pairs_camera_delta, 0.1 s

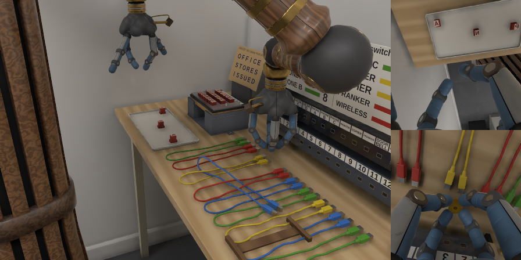R 232 41 1104, 2 91 42, 10 -42 90, 22, tips 0 -21 178, 20 0 178, 0 20 178, -22 0 178. L -195 -233 1285, 0 91 42, 86 21 -46, 22, tips 0 21 179, 146 0 158, 0 -21 179, -146 0 157. Camera 550, 0 -91 -42

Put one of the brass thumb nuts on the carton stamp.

R: position x=-27 y=-28 z=+16 rotation rx=-0.3 ry=-20.2 rz=-9.2 grip=-15 thumb thumb_x=+0 thumb_y=+2 thumb_z=-1 index index_x=-3 index_y=+0 index_z=-1 middle middle_x=+0 middle_y=-3 middle_z=-1 ring ring_x=+3 ring_y=+0 ring_z=-1 | L: position x=+0 y=+0 z=+0 grip=-1 thumb thumb_x=+0 thumb_y=-1 thumb_z=-1 index index_x=+0 index_y=+0 index_z=+0 middle middle_x=+0 middle_y=+0 middle_z=+0 ring ring_x=+1 ring_y=+0 ring_z=+0
